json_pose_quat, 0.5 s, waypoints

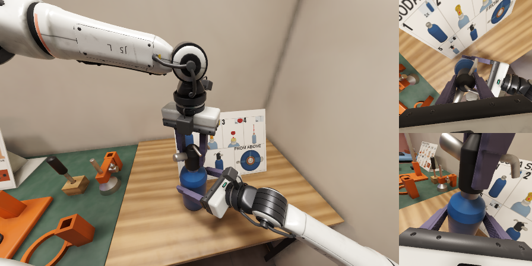R 416 133 128, 35 83 -44, 92 -39 0, 93. L 411 121 242, 0 0 -100, -4 -100 0, 49. Base. Camera 153 24 541, 77 23 -60, 28 -96 0
{"right": {"position": [0.416, 0.133, 0.128], "rotation": [0.294, -0.705, -0.470, -0.441], "gripper": 0.093}, "left": {"position": [0.411, 0.121, 0.242], "rotation": [0.002, -1.000, 0.022, -0.002], "gripper": 0.049}, "base": [0.000, 0.000, 0.000]}

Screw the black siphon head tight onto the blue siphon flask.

{"right": {"position": [0.416, 0.133, 0.125], "rotation": [0.292, -0.707, -0.471, -0.439], "gripper": 0.083}, "left": {"position": [0.412, 0.121, 0.241], "rotation": [0.000, -0.832, 0.554, 0.000], "gripper": 0.039}}
